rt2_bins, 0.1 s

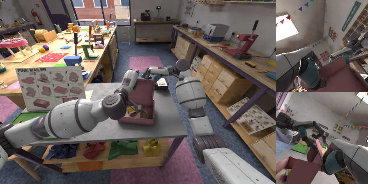R 747 -46 182, -9 59 -80, 16 80 58, 0, tips 19 49 154, 25 64 155, 9 55 93. L 705 9 247, 80 -22 -56, -54 14 -83, 21, tips 21 -29 153, 22 -87 155, 9 -55 93. Base. Head 0 42. Camera 198 0 603, 74 0 -67, 0 -100 0

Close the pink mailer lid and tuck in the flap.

0 128 128 128 128 128 128 254 128 128 128 128 128 128 128 128 128 126 128 127 128 128 128 210 128 128 128 128 128 128 128 128 128 128 128 128 128 128
